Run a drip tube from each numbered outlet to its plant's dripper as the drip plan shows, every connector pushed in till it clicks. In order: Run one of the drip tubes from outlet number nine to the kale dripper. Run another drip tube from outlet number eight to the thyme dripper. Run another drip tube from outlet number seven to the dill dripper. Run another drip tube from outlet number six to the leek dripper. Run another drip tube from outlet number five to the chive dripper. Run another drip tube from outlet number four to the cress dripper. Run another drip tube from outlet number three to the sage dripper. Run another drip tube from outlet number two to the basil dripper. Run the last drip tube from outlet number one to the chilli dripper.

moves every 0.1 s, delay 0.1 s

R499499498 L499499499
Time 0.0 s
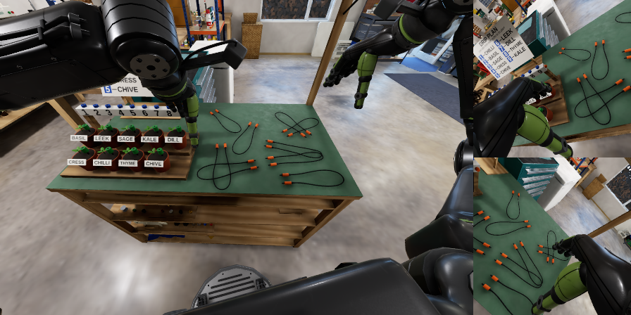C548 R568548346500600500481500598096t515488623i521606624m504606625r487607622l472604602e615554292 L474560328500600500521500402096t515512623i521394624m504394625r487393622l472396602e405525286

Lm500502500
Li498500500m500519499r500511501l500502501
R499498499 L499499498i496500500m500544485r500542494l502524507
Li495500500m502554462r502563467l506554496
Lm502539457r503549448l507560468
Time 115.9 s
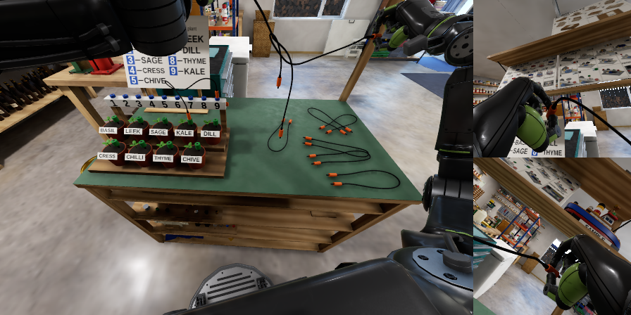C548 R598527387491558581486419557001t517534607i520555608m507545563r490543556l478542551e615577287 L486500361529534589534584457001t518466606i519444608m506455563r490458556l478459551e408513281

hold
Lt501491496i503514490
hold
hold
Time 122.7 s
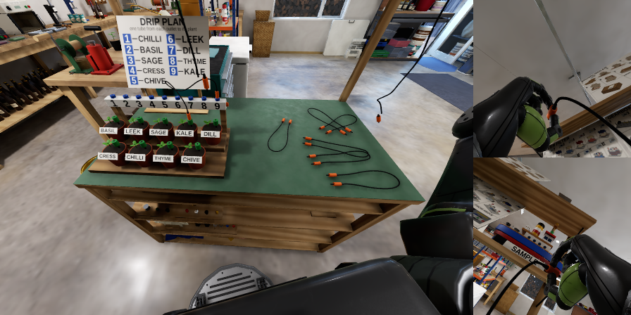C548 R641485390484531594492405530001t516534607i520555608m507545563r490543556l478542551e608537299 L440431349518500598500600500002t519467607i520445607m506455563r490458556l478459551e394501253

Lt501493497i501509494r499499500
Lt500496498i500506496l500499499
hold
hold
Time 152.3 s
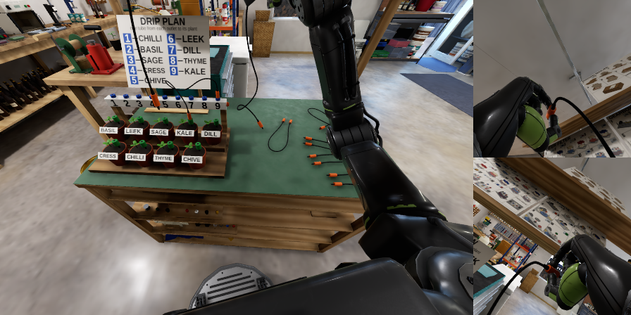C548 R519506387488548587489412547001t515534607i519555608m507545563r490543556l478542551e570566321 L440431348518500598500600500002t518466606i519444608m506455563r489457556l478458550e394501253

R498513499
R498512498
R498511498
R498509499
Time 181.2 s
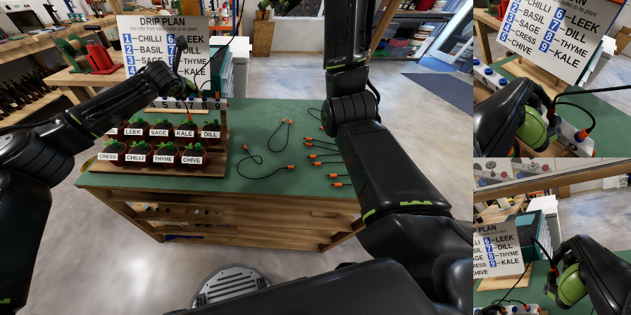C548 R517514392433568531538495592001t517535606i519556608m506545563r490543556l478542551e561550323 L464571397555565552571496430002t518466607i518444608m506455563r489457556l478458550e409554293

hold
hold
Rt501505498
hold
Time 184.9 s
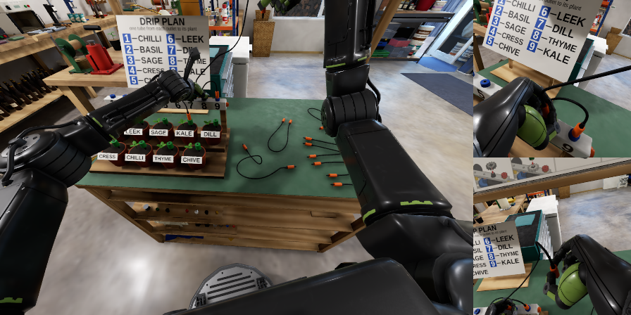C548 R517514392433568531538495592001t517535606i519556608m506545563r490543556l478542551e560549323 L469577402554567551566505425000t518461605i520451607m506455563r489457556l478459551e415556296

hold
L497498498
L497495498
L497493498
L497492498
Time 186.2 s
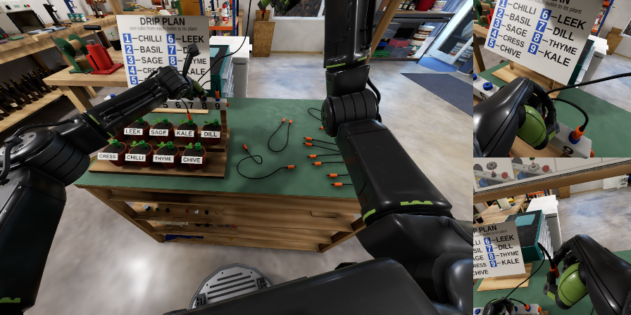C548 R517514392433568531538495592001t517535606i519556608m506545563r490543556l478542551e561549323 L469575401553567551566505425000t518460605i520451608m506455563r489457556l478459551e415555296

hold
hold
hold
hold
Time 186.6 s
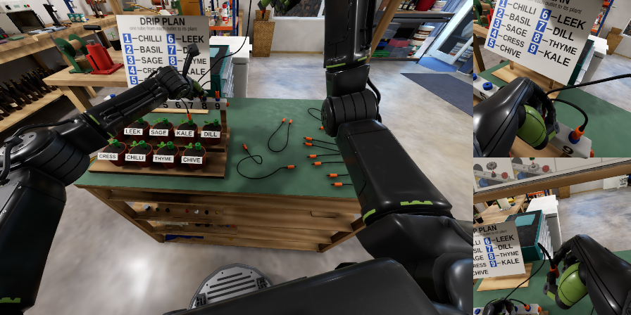C548 R517514392433568531538495592001t517535606i519556608m506545563r490543556l478542551e561549323 L469575401553567551566505425000t517460605i519451608m506455563r489457556l478459551e415555296

Lt501496498i501503496m500500502r500501502l500500501
Lt500506500i499491499m500501507r501502506l501502506
Lt500512501i498483500m500502508r501502508l501502507
Lt500511501m500501508r500501503
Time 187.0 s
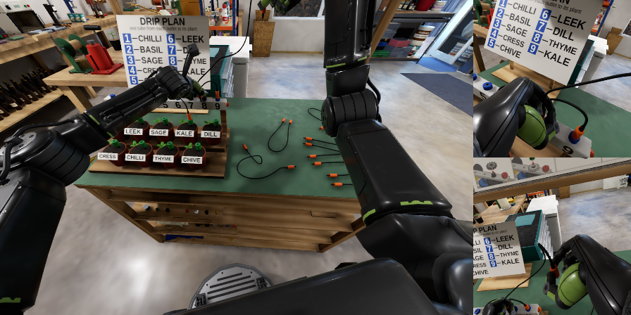C548 R517514392433568531538495592001t517535606i519556608m506545563r490543556l478542551e561549323 L469575401553567551566505425000t517462605i519445606m506456567r490459561l479460555e415555296

Lt500508502i498489501m500500506r500500502l500500503
Lt500504501i499494500r500500502
Lm500499504r500500502
Lr500500502
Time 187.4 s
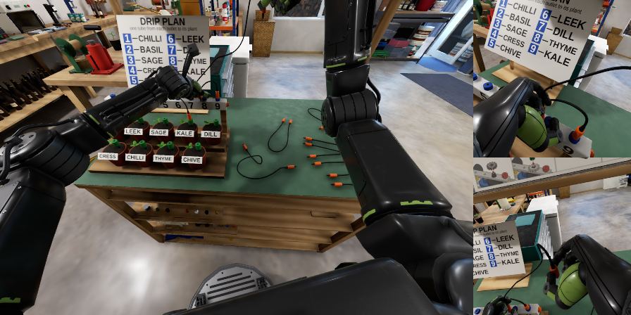C548 R517514392433568531538495592001t517535606i519556608m506545563r490543556l478542551e561549323 L469575401553567551566505425014t517472607i517431608m506457574r490459564l479461559e415555296

Lr500501501
Li500502500
hold
Li500503499
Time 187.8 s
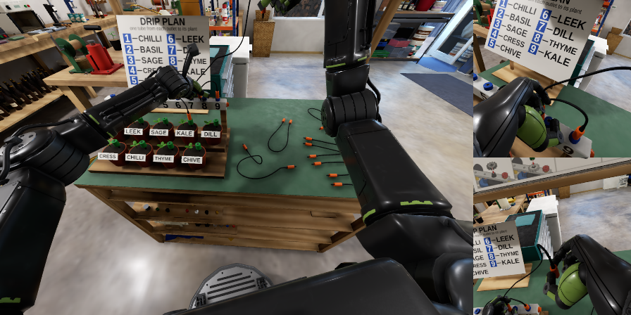C548 R517514392433568531538495592001t517535606i519556608m506545563r490543556l478542551e561549323 L469575401553567551566505425016t517474607i517429608m506456575r490460566l479461559e415555296

hold
Li501503499m499500501
Li501504499
hold
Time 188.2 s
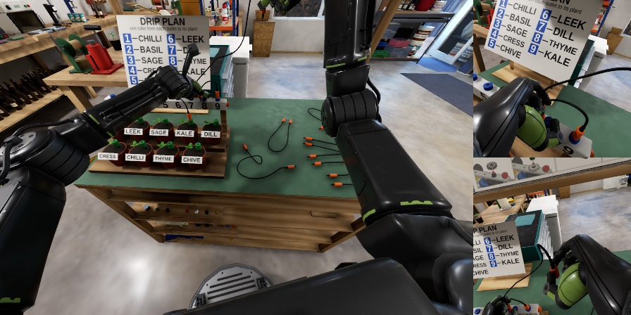C548 R517514392433568531538495592001t517535606i519556608m506545563r490543556l478542551e561549323 L469575401553567551566505425015t517474607i517431608m506456575r490460566l479461559e415555296

Lm500500501
hold
R499496498502500499500 Lt499505500i499497499m500499500
R494485497508501496500t501506497 Li499496499
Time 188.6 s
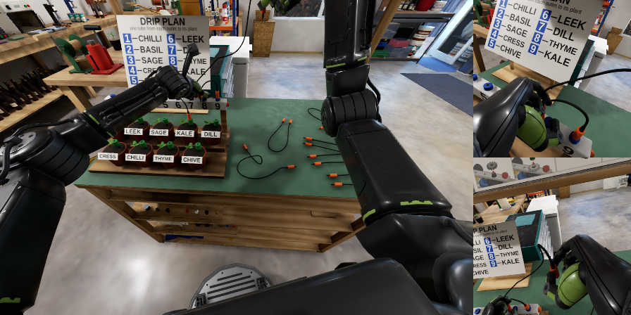C548 R517514392433568531538495592001t517535606i519556608m506545563r490543556l478542551e561549323 L469575401553567551566505425014t517474607i518432608m506457575r490460566l479461559e415555296

R489475497514502493500 L500499498i499496499
R487471496516502491500i501494497 L498495497t500502500i499497499m501500501
R487470496516502491500 L497492496
R487470496516503492500t500505498 L495489495i499498499
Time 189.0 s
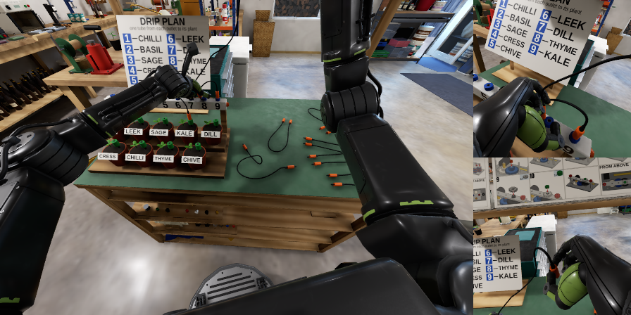C548 R513503392442567546538472588001t518534606i519556608m506545563r490543556l478542551e559546323 L468574401553567551566505425022t516479607i517427607m506456575r490460566l479461559e414555296

R487470496517503492500 L494488494m500501500
R487471496517502491500 L492488492
R487472496517502491500 L491488490i499500500
R487472496517502491500 L488488488
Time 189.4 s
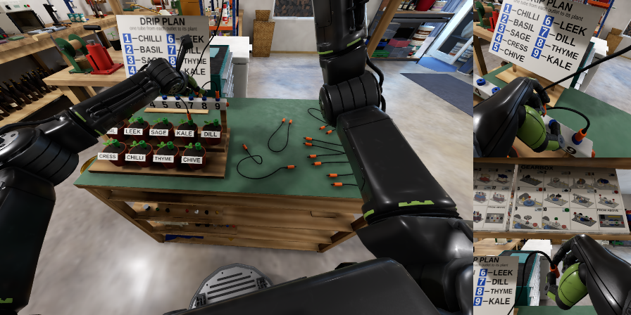C548 R508491392453561564536447577001t517534606i519556608m506545563r490543556l478542551e556541323 L466569398553567551566505425023t517479607i517426606m507457575r490460566l479461559e411553294

R488470496516502492500 L485488485i499501501m500500499
R490469496516503492500 L483487482
R491467495517503492500 L480487480i499502501e479494487
R492466494517502491500t501507497i501493496 L477486476i500501500e476493484
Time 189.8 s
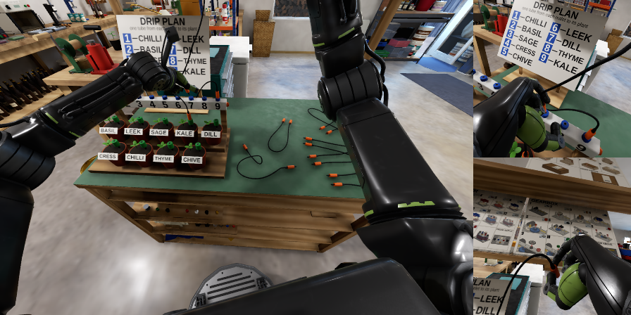C548 R504477391463549579530426560001t517534606i519556608m506545563r490543556l478542551e553537322 L459564392553567552566505425023t517479607i516427608m507457574r490460566l479461559e404552290

R494463494517502491500t502507497 L476486472e473494479
R497461494517502492500t502508497i502492496e499484495 L483488468
R499459492517502492500 L493491466499501500500
R503456491517502492500 L512491468499502500500
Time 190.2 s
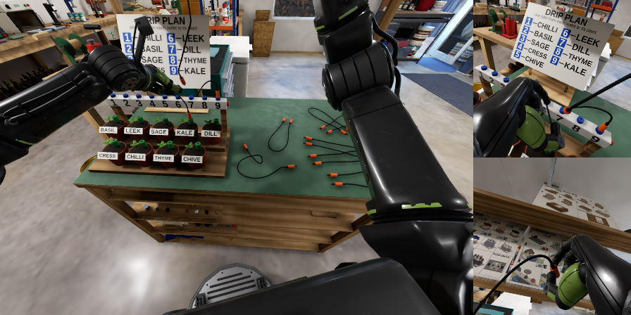C548 R502460390472532590519410538001t517534606i519556608m506545562r490543556l478542551e553530320 L450559380553567552566505425022t517479607i517427608m507457574r490460566l479461559e393549282

R507460492516502492500 L527498472498503501500
R515465492516502492500 L536499476498503501500
R522473492515502493500 L538499478498502500500
R526486492512502494500 L539500479498502500500
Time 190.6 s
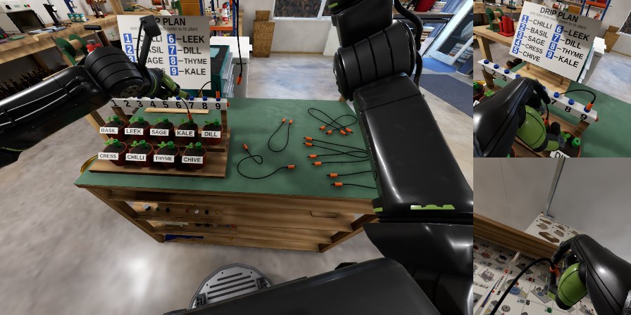C548 R506443387478513597508401515001t517535606i520556608m506545562r490543556l478542551e554524318 L461558368555568548563504423022t517479607i517427608m507457574r490460566l479461559e391548281

R525496492508501496500 L538501480498502500500
R522500494506500497500t502506497i500494496 L538501480498502500500e517493513
R518500495505500498500t501504499i499496498 L538500479498503500500
R515501496503500499500t501503499m500500501e517506499 L537500479498503500500
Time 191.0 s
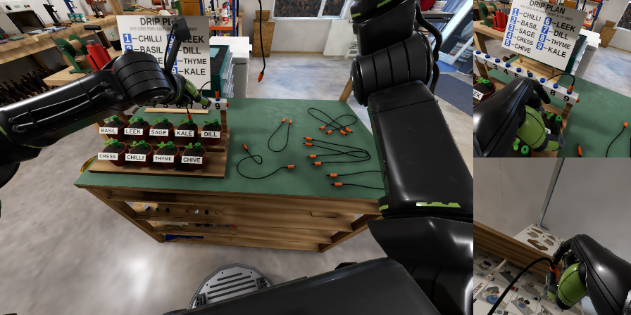C548 R516441384480502598501400502001t517534606i519556608m506545562r490543556l478542551e565528319 L480559358556570544561501421022t517479607i517427608m507457574r490460566l479461559e400545287

R511501496502500499500i500497498m500500502r500500501l501499501 L533501482498502500500
R506500496 L520500489
Rr500500501 L506499495
hold
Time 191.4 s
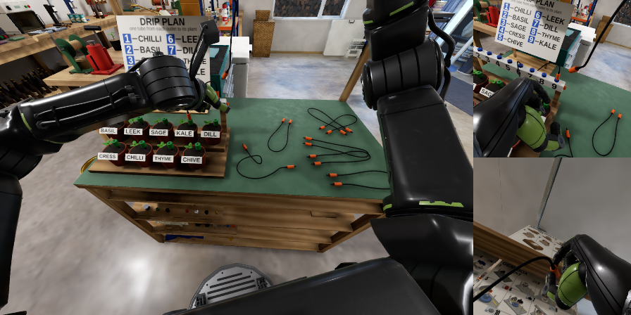C548 R520442383480500598500400500002t517534607i519556607m506545564r490542557l478541552e568529318 L489559353557571542560500420022t517479607i517427608m507457574r490460566l479461559e405544291

hold
hold
hold
R501498498
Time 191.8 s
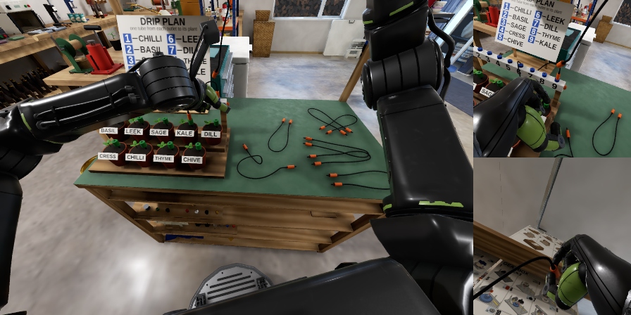C548 R519442383480500598500400500002t517534607i519556607m506545564r490542557l479541552e569529318 L489559353557570542559500420022t517479607i517427608m507457574r490460566l479461559e406544291

R501498498
hold
hold
hold
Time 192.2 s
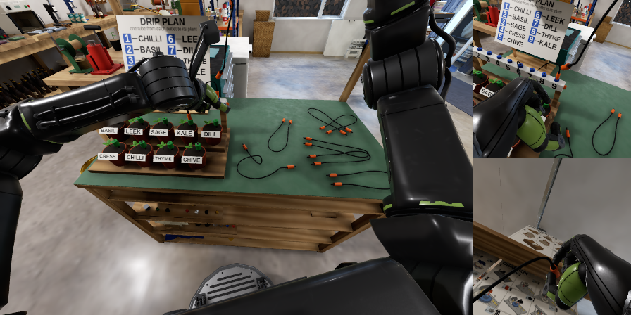C548 R520442383480500598500400500002t517534607i519556607m506545564r490542557l479541552e569528318 L489559353557570542559500419022t517479607i517427608m507457574r490460566l479461559e406544291

hold
hold
hold
hold
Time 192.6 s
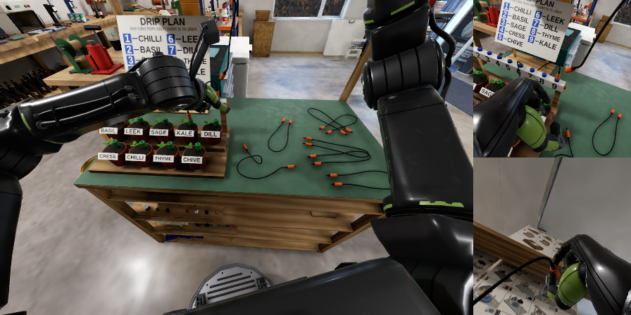C548 R520442383480500598500400500002t517534607i519556607m506545564r490542557l479541552e569528318 L489559353557570542559500420022t517479607i517427608m507457574r490460566l479461559e406544291

hold
hold
hold
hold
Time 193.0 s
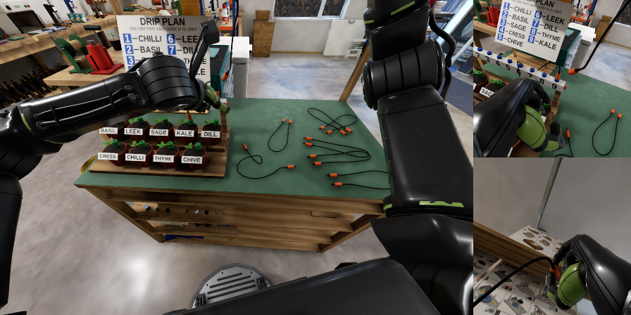C548 R520442383480500598500400500002t517534607i519556607m506545564r490542557l479541552e569528318 L489559353557570542559500420022t517479607i517427608m507457574r490460566l479461559e406544291

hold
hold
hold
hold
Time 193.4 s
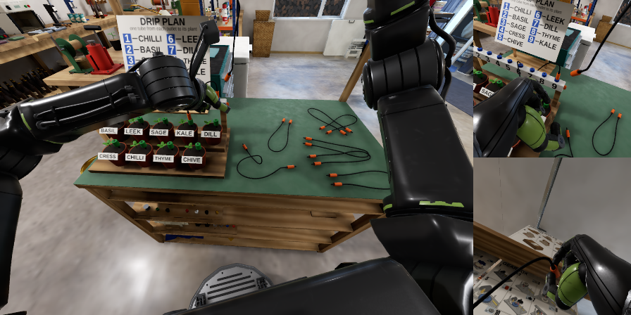C548 R520442383480500598500400500002t517534607i519556607m506545564r490542557l479541552e569528318 L489559353557570542559500420022t517479607i517427608m507457574r490460566l479461559e406544291

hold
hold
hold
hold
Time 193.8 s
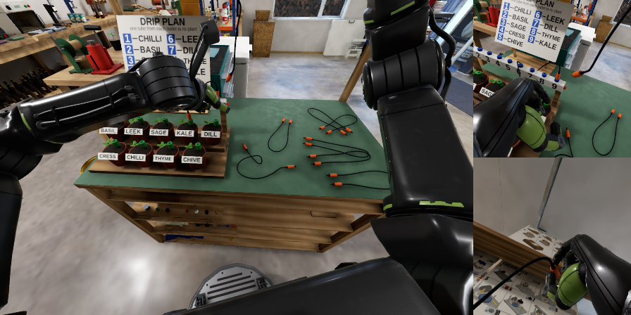C548 R520442383480500598500400500002t517534607i519556607m506545564r490542557l479541552e569528318 L489559353557570542559500419022t517479607i517427608m507457574r490460566l479461559e406544291

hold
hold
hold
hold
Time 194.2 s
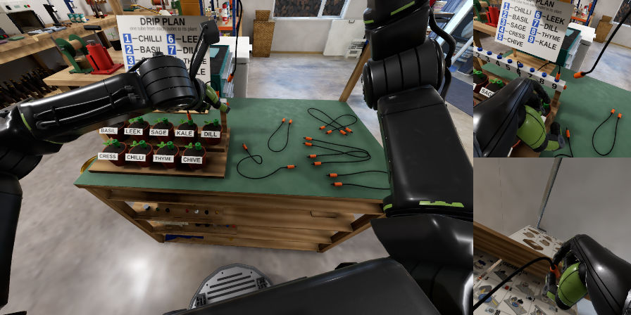C548 R520442383480500598500400500002t517534607i519556607m506545564r490542557l479541552e569528318 L489559353557570542559500419022t517479607i517427608m507457574r490460566l479461559e406544291

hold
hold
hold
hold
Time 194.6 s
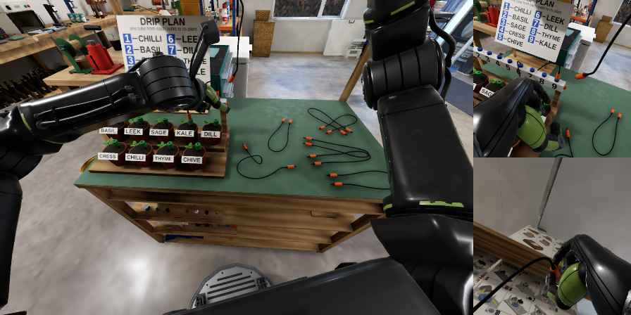C548 R520442383480500598500400500002t517534607i519556607m506545564r490542557l479541552e569528318 L489559353557570542559500419022t517479607i517427608m507457574r490460566l479461559e406544291

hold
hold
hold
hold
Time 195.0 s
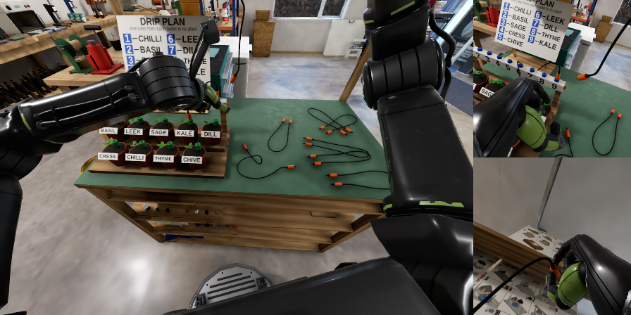C548 R520442383480500598500400500002t517534607i519556607m506545564r490542557l479541552e569528318 L489559353557570542559500419022t517479607i517427608m507457574r490460566l479461559e406544291

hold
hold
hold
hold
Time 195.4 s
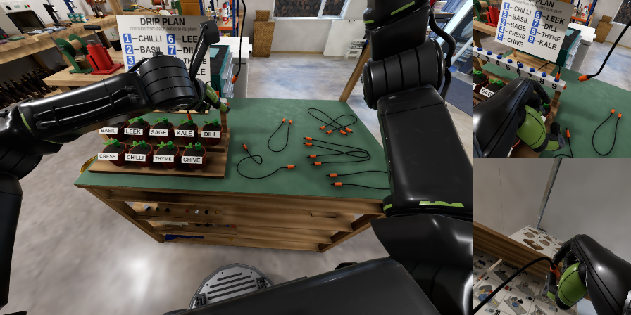C548 R520442383480500598500400500002t517534607i519556607m506545564r490542557l479541552e569528318 L489559353557570542559500419022t517479607i517427608m507457574r490460566l479461559e406544291

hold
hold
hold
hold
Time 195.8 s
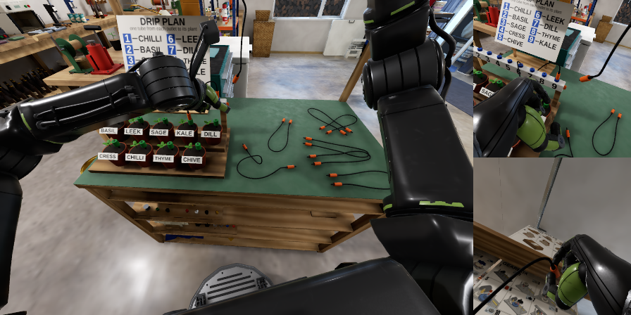C548 R520442383480500598500400500002t517534607i519556607m506545564r490542557l479541552e569528318 L489559353557570542559500419022t517479607i517427608m507457574r490460566l479461559e406544291

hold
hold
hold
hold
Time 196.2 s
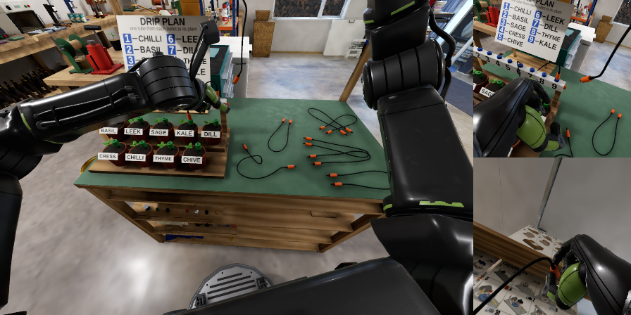C548 R520442383480500598500400500002t517534607i519556607m506545564r490542557l479541552e569528318 L489559353557570542559500419022t517479607i517427608m507457574r490460566l479461559e406544291

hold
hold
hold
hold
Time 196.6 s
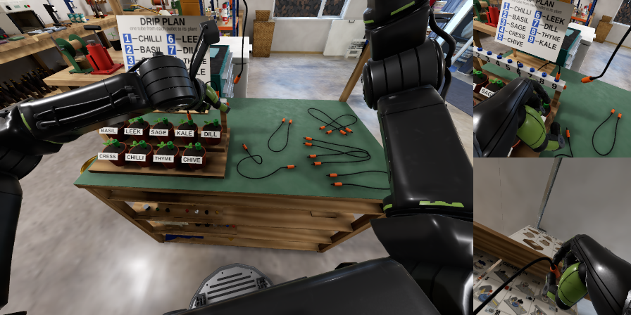C548 R520442383480500598500400500002t517534607i519556607m506545564r490542557l479541552e569528318 L489559353557570542559500419022t517479607i517427608m507457574r490460566l479461559e406544291

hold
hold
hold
Rt501505498i500497499m500499501
hold
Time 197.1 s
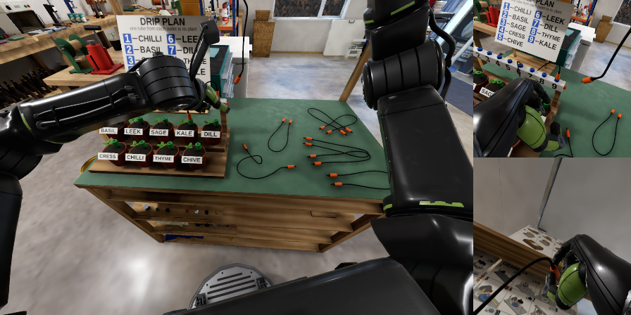C548 R520442383480500598500400500002t517534607i519556607m506545564r490542557l479541552e569528318 L489559353557570542559500419022t517479607i517427608m507457574r490460566l479461559e406544291

hold
hold
hold
hold
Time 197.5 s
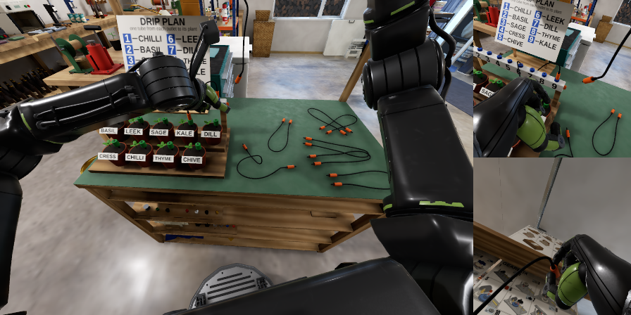C548 R520442383480500598500400500001t518534606i518557608m506544565r490542557l479541552e569528318 L489559353557570542559500419022t517479607i517427608m507457574r490460566l479461559e406544291

hold
L500498500501500501500t500499500i500501500
L503496507506500504500t500498499i500502499
L506495513512500508500t501495499i501504499m500500498r500500498l500500499
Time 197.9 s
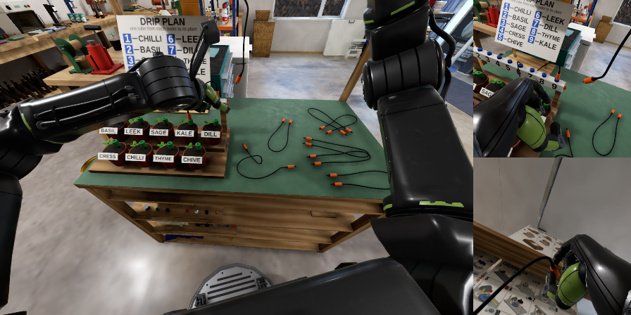C548 R520442383480500598500400500001t518534606i518557608m506544565r490542557l479541552e569528318 L489559353557571542559501420022t516479607i517428608m507457574r490460566l479461559e406544291

L507494516514500510500t500499500i500501500m499500500r499500500l500501500
L506494517515500510500i500499501m500500501r500500501
L506494517515500509500l500500501e511497505
L506495516514501509500e512497505
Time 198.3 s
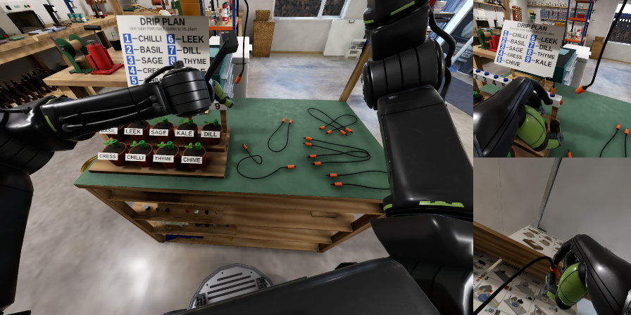C548 R520442383480500598500400500001t518534606i518557608m506544565r490542557l479541552e568528318 L491557361547568556557524422018t517477606i517430607m506457574r490460566l478461559e410543293

L506494516515500509500e512498505
L506494516515500509500
L506494517515500509500
L505495516514500509500
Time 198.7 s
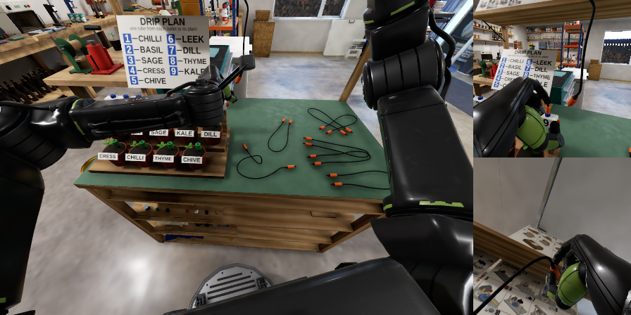C548 R520442383480500598500400500001t518534606i518557608m506544565r490542557l479541552e569528318 L494555369539560570552549429020t516477606i517429608m507457574r490460566l478461560e416542295

L503497508508500505500
hold
L499499499501500500500
hold
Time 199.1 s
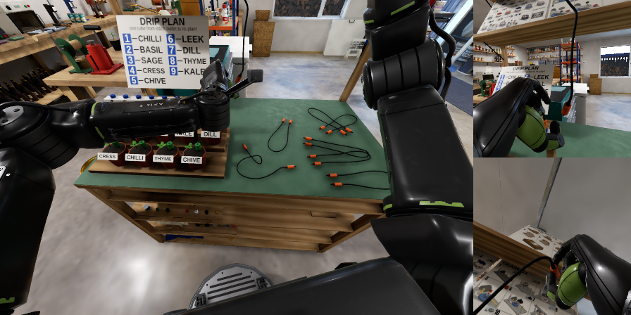C548 R520442383480500598500400501001t518534606i518557608m506544565r490542557l479541552e568528318 L496553374534554577547561436020t516477606i517429608m507457574r490460566l478461560e419542297

hold
L507498503500500499500
L514497508e516498505
L515497509500501499500
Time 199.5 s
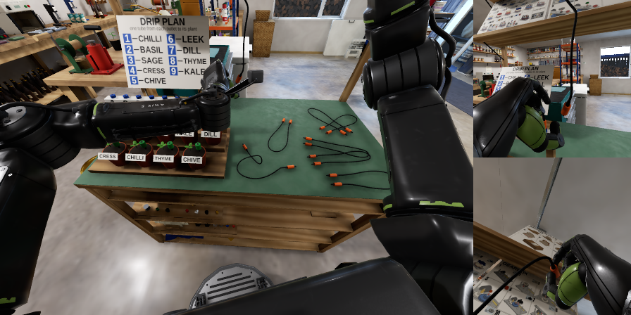C548 R520442383480500598500400500001t518534606i518557608m506544565r490542557l479541552e569528318 L497553375534554577547561437020t516477606i517429608m507457574r490460566l478461560e420543297

L510497506
L503498502
L500499499500500500500
hold
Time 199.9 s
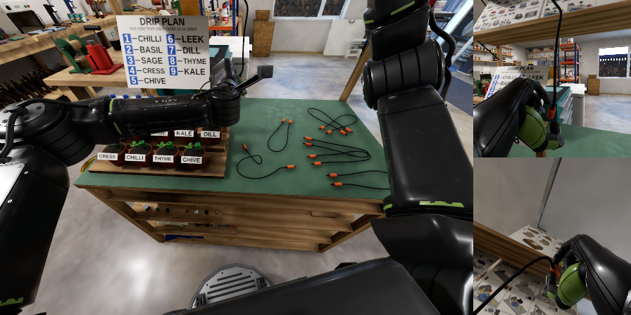C548 R520442383480500598500400501001t518534606i518557608m506544565r490542557l479541552e568528318 L502553378535553577547561436020t516477606i517429608m507457574r490460566l478461560e425542298

hold
L499498497t501495500i500505500
L500497496
Li501505500
